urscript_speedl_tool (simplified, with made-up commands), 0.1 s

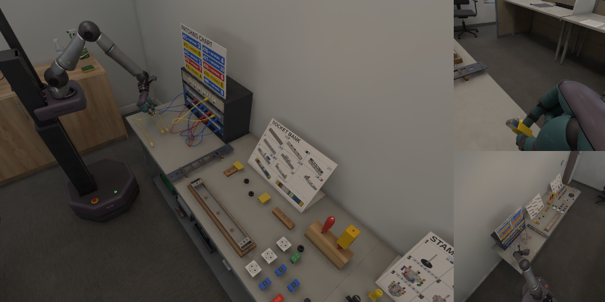R -439 893 1226, 46 84 -29, -36 -12 -92, 1, tips 16 35 124, 16 58 125, 7 44 65, -10 42 58, -22 42 53. Base. Camera 1842, 2 70 71, 100 -2 0

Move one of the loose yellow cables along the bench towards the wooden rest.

speedl(in_tool([0.002, 0.034, 0.188, -0.34, -0.25, 0.13]), a=5)
rq_move(255)
set_thumb([0.000, 0.000, 0.000])
set_index([0.000, 0.000, 0.000])
set_middle([0.000, 0.000, 0.000])
set_ring([0.000, 0.000, 0.000])
set_little([0.000, 0.000, 0.000])
set_base([0.000, 0.000, 0.00])
